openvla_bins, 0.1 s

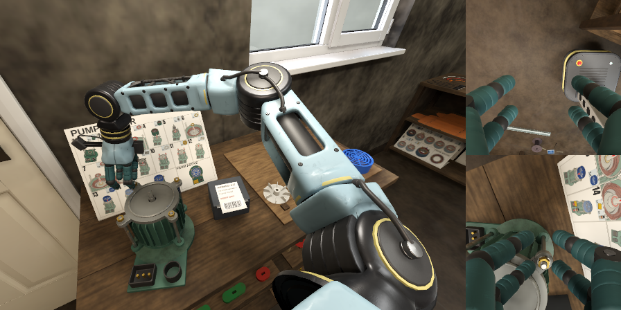R -284 66 537, -17 80 58, -19 -60 78, 18, tips 18 -17 131, 19 17 132, -19 17 131, -19 -17 131. L -451 402 23, 0 79 61, 65 -47 60, 56, tips 19 36 131, 19 -36 131, -19 -37 131, -19 36 131. Base. Head -49 37. Camera 574, 0 -79 -61

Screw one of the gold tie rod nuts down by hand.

129 129 127 128 108 113 40 128 128 128 128 128 128 128 128 128 128 128 128 128 128 128 128 128 128 128 128 128 128 128 128 128 128 128 128 128 128 128 128 128 128 128 128
